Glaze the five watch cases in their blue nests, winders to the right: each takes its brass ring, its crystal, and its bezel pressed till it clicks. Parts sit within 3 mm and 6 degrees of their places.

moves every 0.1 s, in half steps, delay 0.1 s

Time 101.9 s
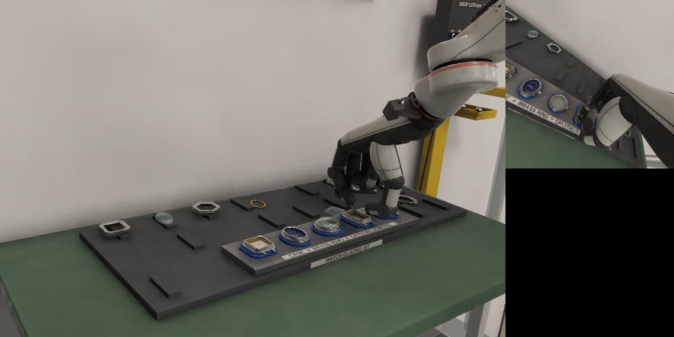C518 R550581458500600500446500584013t525542655i525590657m509562605r486557594l470555585e635445391

R544498574500568500500t500503500
R550498585502576499500t500504500
R552498590502582499500t500500499i500498499m500500499r500500499l500500499
R553498592502584499500t500501500i500499500m499500500r500499500l500500499
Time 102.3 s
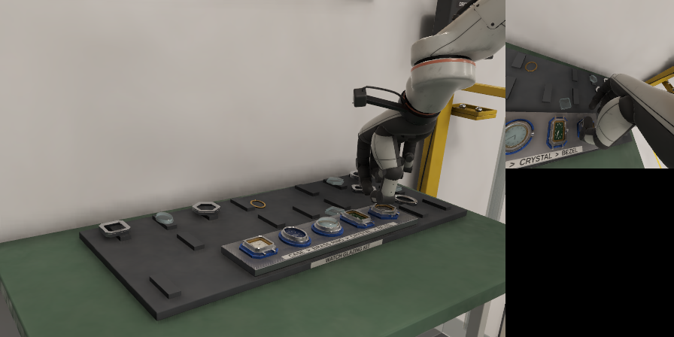C518 R559581474499600500495500600008t525545655i525588657m509562605r486557594l470555585e631448395

R552500590501584497500i500498500r500499500
R552500590503584496500t500503499i500497499m500500498r500500498l500501498
R548500586503578496500t500501500i500501500m500500501r500501500l500500501
R543498577501572497500i500501500
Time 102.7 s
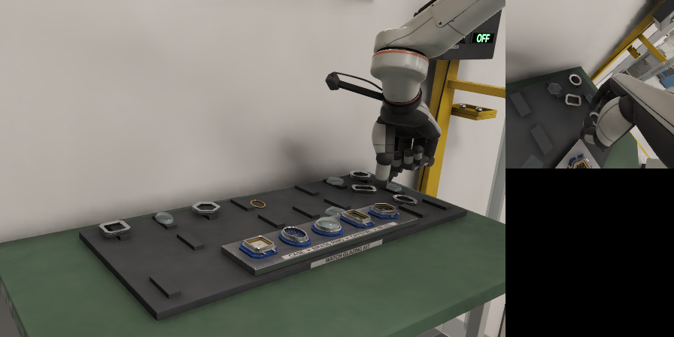C518 R570581494498600500554501584006t525546654i525586656m509561604r486557593l469556583e623455406

R536498558501554497500
R523500535501532497500r500500501
R510500515502514499500
R506500506502506499500
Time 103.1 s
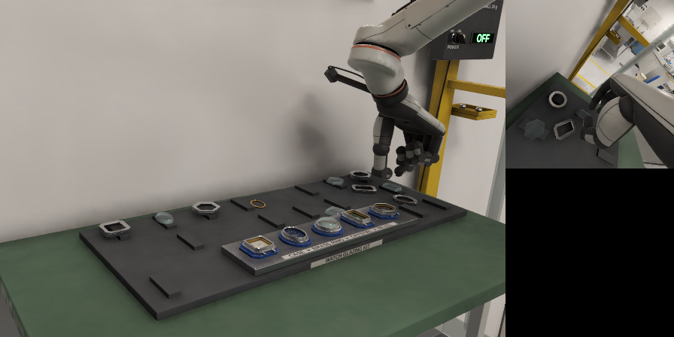C518 R576582505499600500579501561007t525546654i525587657m509561606r486557594l469555585e618465417

hold
hold
hold
R501506497
R501516497
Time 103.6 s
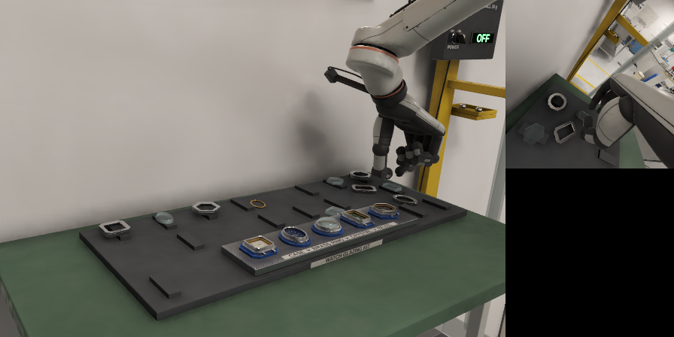C518 R577582505499600500580500560007t525546654i525587657m509561606r486557594l469555585e617466418

R502520499
R502516499
R502510499
R504506498
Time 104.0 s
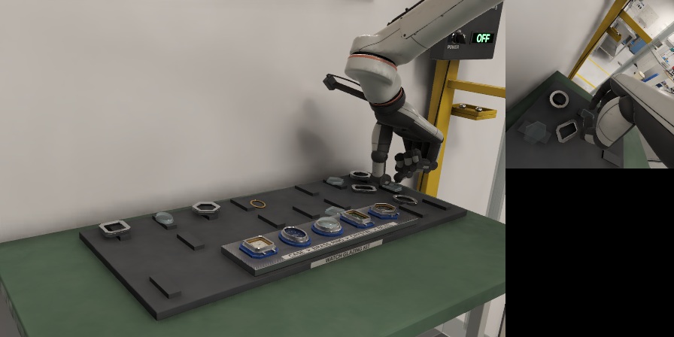C518 R576586505500600500580500560007t525546654i525587657m509561606r486557594l469555585e616467418

hold
hold
hold
R502498499t500505500i501495500
hold
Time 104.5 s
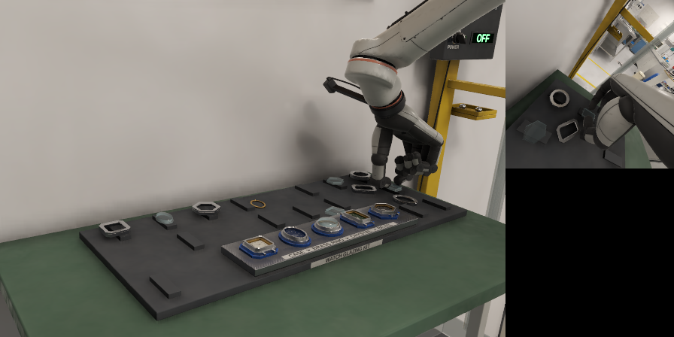C518 R576587505500600500580500560007t525546654i525587657m509561606r486557594l469555585e616468419

Ri500495500
Rt500499500i500499500
Rt500502499i500496498m500500498r500500498l501500498
Rt501505497i501493496m500499495r500500496l501501496
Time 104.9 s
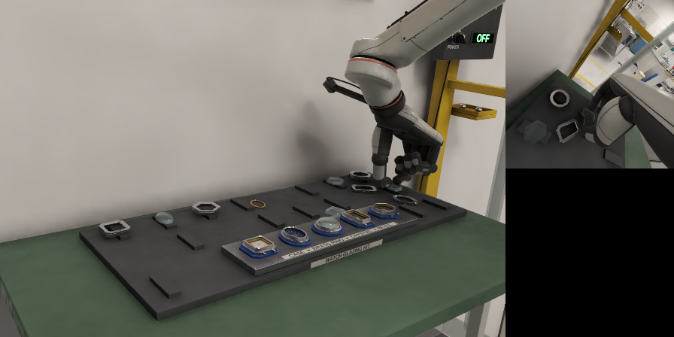C518 R576587505500600500580500560003t524549655i526584657m509561606r486557594l469555585e616468419

Rt501508496i501491495r500500496
Rm500500495r500500496l501501496
Rt501510496m500500495r500500496l501501496
Rr500500496
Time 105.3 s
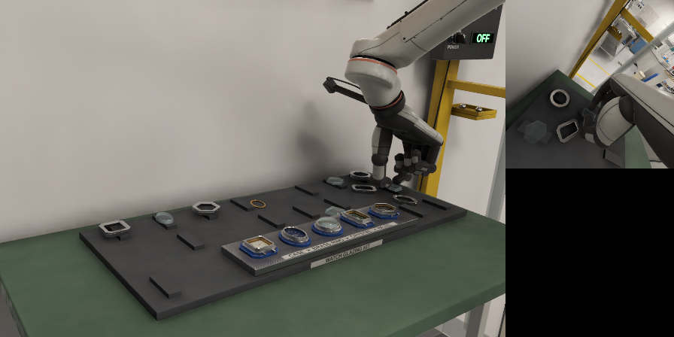C518 R576587505500600500580500560002t525548655i525583657m509561600r486557589l470556580e616468419

Rm500500496r500501496l500501497
Rm500500496r500501496l500501497
hold
R501490497m500501496r499501496l500501497
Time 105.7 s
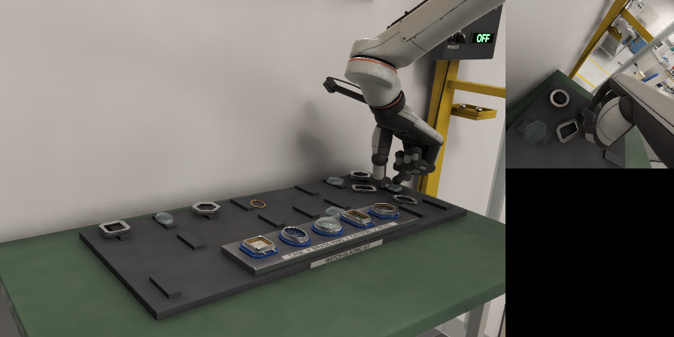C518 R576587505499600500580500560002t525549655i525584657m509561594r486558584l470558576e616468419

R500476496
R492466481
R479468457m500502498r500502498l500501498
R460476426
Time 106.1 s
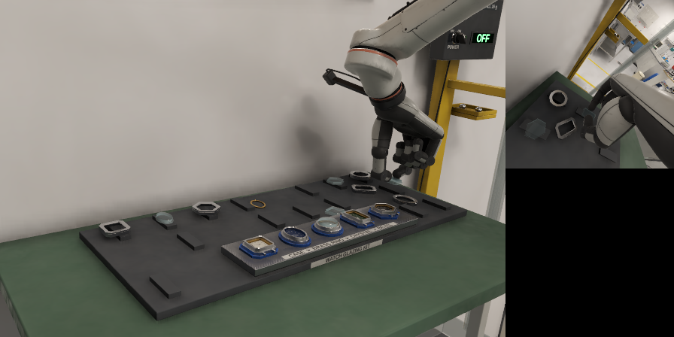C518 R575582502499600500580500560003t525549655i525584657m509562591r486559581l469559574e617466417

R446488399
R437496382
R435500378
R436500380498502501500
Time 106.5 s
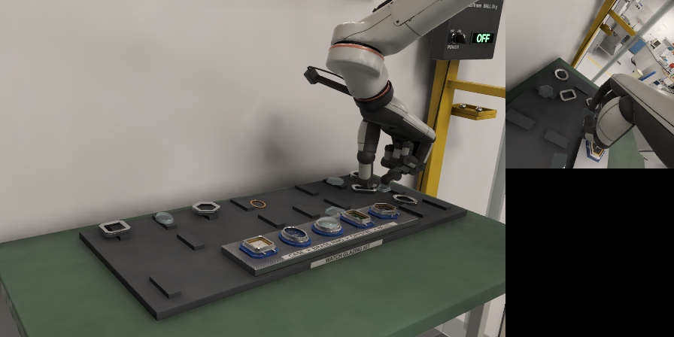C518 R563580480499600501580500560004t525549655i525584657m509564589r486560580l469560572e614462407

R437498382
R448498403
R463500431
R480500463496500500500
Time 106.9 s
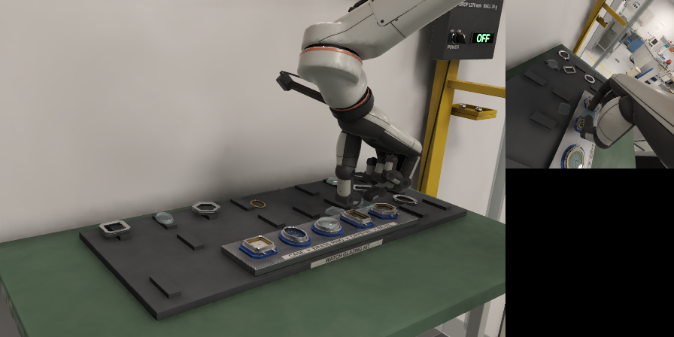C518 R550580458499600502581499559004t525549655i525584657m509564589r486560580l469560572e608462397

R492498486
R501498497
hold
hold
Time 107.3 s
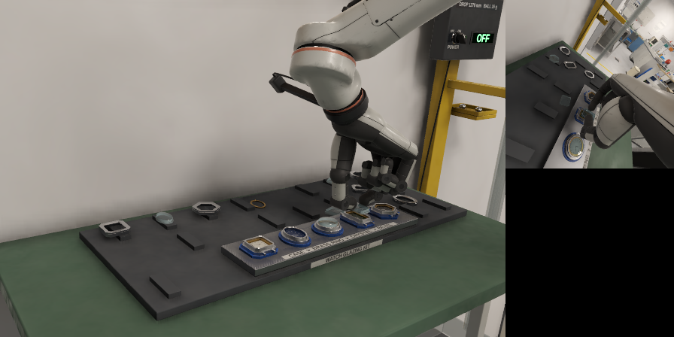C518 R548580454500600500581500559004t525549655i525584657m509564589r486560580l469560572e607462396

R502504499
R502508499
R503510501
R503508501
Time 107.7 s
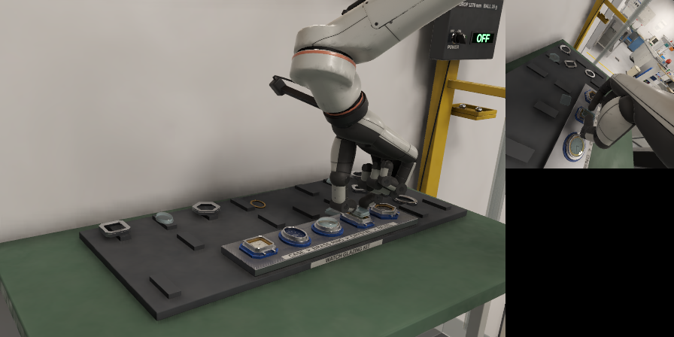C518 R548581454499600500581501559004t525549655i525584657m509564589r486560580l469560572e607463396

R502506499
R502504499
hold
hold
